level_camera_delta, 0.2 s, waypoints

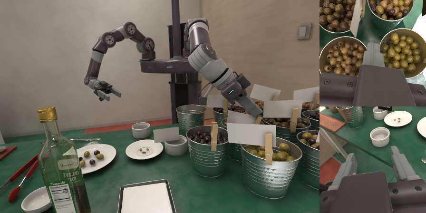R -272 208 945, 73 34 -59, -63 1 -78, 68. L 273 184 495, 68 72 -12, -30 12 -95, 0. Camera 376, -2 29 96, 100 7 0

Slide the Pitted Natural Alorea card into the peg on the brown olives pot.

R500500500 L500500500500500500501
